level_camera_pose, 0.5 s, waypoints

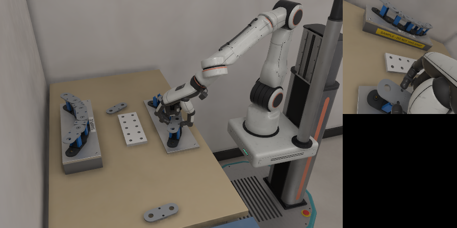R 13 752 1059, -1 100 -1, -96 0 26, 22, tips 24 37 155, 24 97 156, 9 64 89, -15 61 79, -31 59 72. Base. Camera 828, 0 55 83, 100 0 0
R503688515499600499404500526022t500500500i500500500m500500500r500500500l500500500 B500500500

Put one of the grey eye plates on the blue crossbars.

R503689515499600499404500526007t500505499i501494498l501500500
